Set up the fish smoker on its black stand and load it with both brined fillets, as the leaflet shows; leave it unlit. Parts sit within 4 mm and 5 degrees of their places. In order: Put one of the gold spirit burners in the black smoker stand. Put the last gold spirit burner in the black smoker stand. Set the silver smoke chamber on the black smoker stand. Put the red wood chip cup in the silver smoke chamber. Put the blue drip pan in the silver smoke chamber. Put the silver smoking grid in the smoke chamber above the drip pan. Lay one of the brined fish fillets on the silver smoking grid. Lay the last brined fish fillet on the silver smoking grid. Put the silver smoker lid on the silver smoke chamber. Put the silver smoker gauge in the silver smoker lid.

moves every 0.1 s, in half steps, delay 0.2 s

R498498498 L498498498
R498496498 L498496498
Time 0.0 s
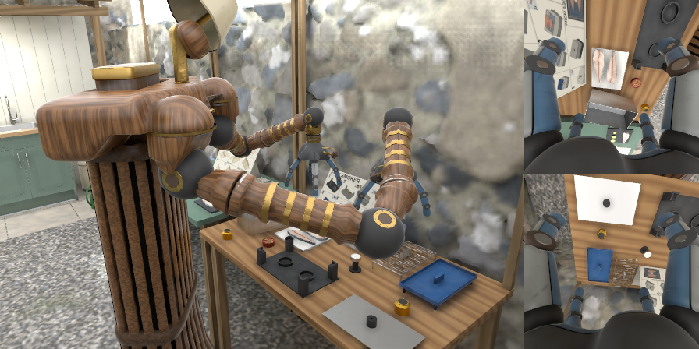C519 R596624519500600500505500600195t500390679i609500679m500609679r391500679e558595431 L552640630500600500495500400195t500610679i610500679m500390679r390500679e473611685

R498490498e500492502 L497490497e504492499
R497482497e500482502 L497480497e504482499
R497472497e500474502 L498472498e504474499
R495466497e500468502 L498466498e504466499
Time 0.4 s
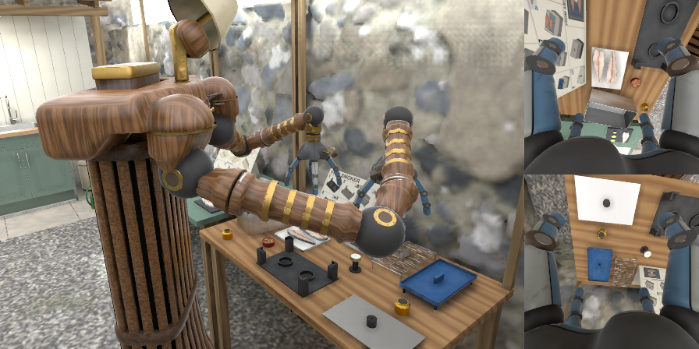C519 R596622519500600500505500600195t500390679i609500679m500609679r391500679e558593431 L552638630500600500495500400195t500610679i610500679m500390679r390500679e473609685

R496458499e501460504 L497458497e506460499
R498452498e503454503 L497450497e506456501
R498448498e503454505 L498446498e509454502
R498454498e503458503 L498454498e506458501
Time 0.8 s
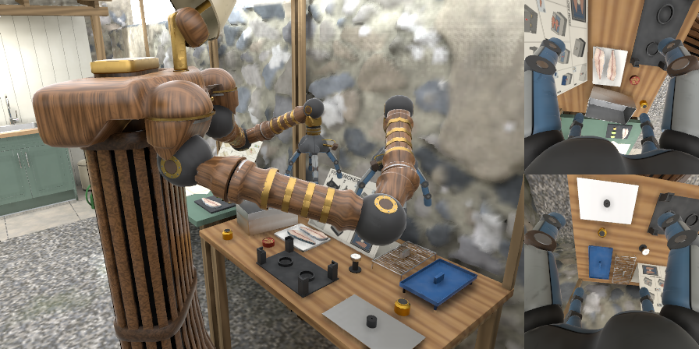C519 R596612519500600500505500600195t500390679i609500679m500609679r391500679e558585431 L552627630500600500495500400195t500610679i610500679m500390679r390500679e474600685

R498460498e501460504 L498460498e504462499
R497460497e500460502 L497460497e504462499
R497458497e500460502 L497458497e504460499
R497456497e501460504 L497456497e504458499
